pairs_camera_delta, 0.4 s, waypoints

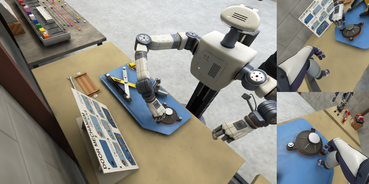R 108 141 891, -5 62 78, 74 55 -39, 17, tips 15 26 124, 16 73 126, 6 44 74, -10 40 66, -21 39 59. L 391 203 721, -7 63 77, 97 -13 19, 47, tips 15 -16 124, 24 -78 125, 6 -78 125, -10 -41 66, -21 -39 60. Base. Camera 826, 6 -63 -77

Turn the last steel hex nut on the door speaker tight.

R: position x=+3 y=+3 z=-1 rotation rx=-0.8 ry=+0.7 rz=+2.1 grip=-3 thumb thumb_x=+0 thumb_y=+0 thumb_z=+0 index index_x=-7 index_y=-8 index_z=-2 middle middle_x=+0 middle_y=-1 middle_z=-1 ring ring_x=+0 ring_y=+0 ring_z=+0 little little_x=+0 little_y=+0 little_z=+0 | L: position x=-3 y=+3 z=+0 rotation rx=+0.2 ry=+0.1 rz=-0.1 grip=-1 thumb thumb_x=+0 thumb_y=+0 thumb_z=+0 index index_x=+0 index_y=+0 index_z=+0 middle middle_x=+0 middle_y=+0 middle_z=+0 ring ring_x=+0 ring_y=+0 ring_z=+0 little little_x=+0 little_y=+0 little_z=+0 | base forward=+0 left=+0 turn_left=+0.0
